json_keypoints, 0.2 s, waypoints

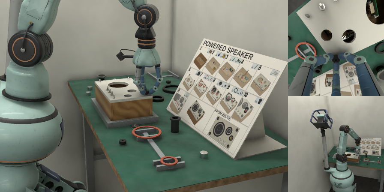R 321 -160 111, 0 1 -100, 86 50 0, 16, tips 0 -16 145, 14 7 145, -13 9 146. Base. Camera -87 -1248 481, 33 89 -32, 94 -34 0
{"arm": {"points": [321.2, -161.1, 231.4, 305.8, -169.1, 111.3, 336.7, -151.1, 111.5], "thumb": [0.0, -16.0, 145.3], "index": [13.9, 6.7, 145.4], "middle": [-13.5, 8.7, 145.9]}, "base": [0.0, 0.0, 0.000]}

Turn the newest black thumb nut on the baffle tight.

{"arm": {"points": [321.3, -162.1, 232.3, 310.8, -161.2, 112.3, 331.7, -160.9, 112.3], "thumb": [0.0, -8.4, 141.6], "index": [1.0, 2.3, 139.0], "middle": [-0.9, -1.0, 138.5]}, "base": [-0.1, 0.0, 0.000]}
